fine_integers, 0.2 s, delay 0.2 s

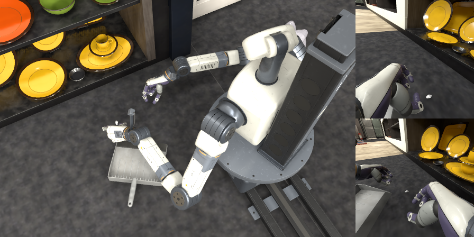R 499 155 127, -23 59 -78, 88 46 9, 13, tips 15 27 125, 15 66 125, 6 44 75, -10 40 66, -22 39 60. L 534 352 99, 53 -40 -75, -60 -80 0, 16, tips 17 -25 107, 17 -69 108, 7 -43 74, -10 -40 66, -22 -39 60. Base. Camera -249 796 1731, 32 -36 -88, -74 -67 1
49864,15478,12679,-12846,-22026,-5588,1255,1477,2729,12464,1527,6607,12541,627,4360,7461,-1003,4001,6615,-2168,3918,5994,53443,35223,9893,25996,-8672,9883,1640,1730,-2477,10663,1705,-6917,10777,654,-4316,7425,-967,-4047,6565,-2154,-3912,5963,0,0,0

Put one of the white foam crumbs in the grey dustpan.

49864,15481,12679,-12844,-22022,-5593,1240,1469,2660,12460,1503,6650,12545,622,4351,7460,-1005,4005,6625,-2149,3917,5998,53507,35123,8598,26224,-8244,10095,1694,1728,-2457,10713,1705,-6927,10772,613,-4320,7395,-968,-4047,6519,-2136,-3914,5926,10,-5,0
